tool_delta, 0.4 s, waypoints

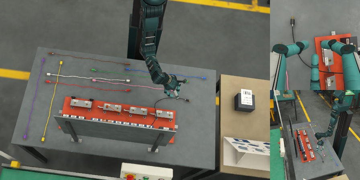R 368 1764 705, 39 84 -36, -65 -3 -76, 31, tips 0 -24 152, 21 12 152, -20 12 152. Base. Camera 1927, 6 92 38, 100 -6 0

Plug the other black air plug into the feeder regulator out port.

R481460507518502548501t500500500i500500500m500500500 B500500500
